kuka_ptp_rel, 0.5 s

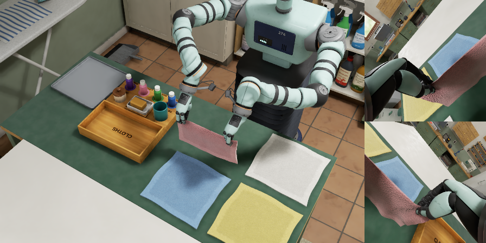R joints 110 41 -88 65 -121 72 -148, 695 -86 190, 0 0 -100, 100 4 0, 0, tips 12 29 105, 17 42 105, 5 41 106. L joints 88 31 -42 67 76 -105 77, 689 103 189, 0 0 -100, -100 -3 0, 0, tips 13 -29 105, 18 -41 105, 4 -41 105. Torso joints 192. Base. Camera 1554 489 1333, -55 -38 -74, -55 84 -2

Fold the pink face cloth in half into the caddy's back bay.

R: PTP_REL {A1 0.12, A2 -0.07, A3 -0.05, A4 0.09, A5 -0.09, A6 0.11, A7 0.12}
L: PTP_REL {A1 -0.13, A2 0.21, A3 0.08, A4 0.33, A5 0.11, A6 -0.09, A7 0.09}
SET_base({forward 32.2, left -88.5, turn_left 0.01})
